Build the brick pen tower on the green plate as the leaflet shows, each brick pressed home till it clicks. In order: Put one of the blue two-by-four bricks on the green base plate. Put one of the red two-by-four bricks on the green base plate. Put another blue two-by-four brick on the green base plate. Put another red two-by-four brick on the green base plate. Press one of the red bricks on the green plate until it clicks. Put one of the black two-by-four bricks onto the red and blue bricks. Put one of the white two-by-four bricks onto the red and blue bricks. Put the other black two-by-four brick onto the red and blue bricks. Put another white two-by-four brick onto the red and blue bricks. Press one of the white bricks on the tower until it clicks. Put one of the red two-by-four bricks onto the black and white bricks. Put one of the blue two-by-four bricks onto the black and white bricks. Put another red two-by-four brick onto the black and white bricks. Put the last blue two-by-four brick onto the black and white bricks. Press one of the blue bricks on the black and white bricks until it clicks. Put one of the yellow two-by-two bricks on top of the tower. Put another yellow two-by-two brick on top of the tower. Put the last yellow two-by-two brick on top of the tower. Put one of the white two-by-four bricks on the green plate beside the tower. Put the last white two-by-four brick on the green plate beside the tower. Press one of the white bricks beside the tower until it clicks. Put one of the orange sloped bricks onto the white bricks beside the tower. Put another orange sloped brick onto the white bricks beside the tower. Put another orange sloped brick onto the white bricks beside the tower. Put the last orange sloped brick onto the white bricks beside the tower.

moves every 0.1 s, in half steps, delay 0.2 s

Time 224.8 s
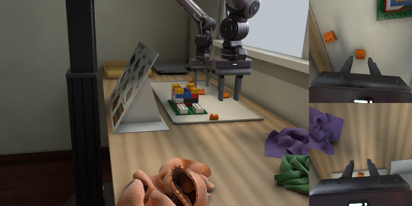C517 R559566483500600500401500486040e518456436 L558587613500600500400500504045e519469656

L498524501
L498516501
L498508501e507502490
hold
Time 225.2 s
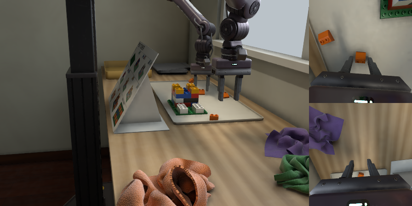C517 R559566483500600500401500486040e518456436 L558592612500600500400500503045e519473654

hold
L496500501500500500460
L498500501500500500460
L498498501500500500460
hold
